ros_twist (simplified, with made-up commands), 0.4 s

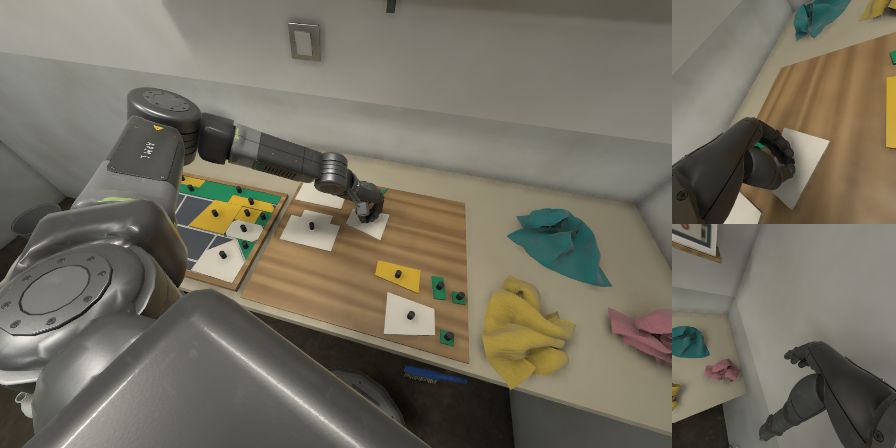R 349 -465 622, 0 0 -100, 87 -50 0, 96, tips 15 -12 123, 21 106 124, 4 106 125, -13 107 122, -28 104 102. L 494 222 28, 0 0 -100, -88 47 0, 6, tips 16 -36 125, 24 -58 126, 6 -56 126, -10 -40 64, -21 -40 58. Base. Head 33 52. Camera 56 40 601, 51 34 -79, 55 -84 0

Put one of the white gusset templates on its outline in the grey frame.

right_twist: {linear: {x: 0.001, y: 0.000, z: 0.000}, angular: {x: 0.00, y: 0.00, z: 0.00}}
right_gripper: {position: 0.096}
right_thumb: {thumb_x: 0.000, thumb_y: 0.000, thumb_z: 0.000}
right_index: {index_x: 0.000, index_y: 0.000, index_z: 0.000}
right_middle: {middle_x: 0.000, middle_y: 0.000, middle_z: 0.000}
right_ring: {ring_x: 0.000, ring_y: 0.000, ring_z: 0.000}
right_little: {little_x: 0.000, little_y: 0.000, little_z: 0.000}
left_twist: {linear: {x: -0.012, y: 0.024, z: 0.068}, angular: {x: -0.02, y: -0.01, z: 0.09}}
left_gripper: {position: 0.000}
left_thumb: {thumb_x: -0.001, thumb_y: -0.007, thumb_z: -0.003}
left_index: {index_x: -0.001, index_y: 0.007, index_z: -0.003}
left_middle: {middle_x: 0.001, middle_y: 0.003, middle_z: -0.002}
left_ring: {ring_x: 0.000, ring_y: 0.000, ring_z: -0.006}
left_little: {little_x: 0.002, little_y: -0.003, little_z: -0.004}
cmd_vel: {linear: {x: 0.000, y: 0.000}, angular: {z: 0.000}}
head: {pan: 0.00, tilt: 0.00}
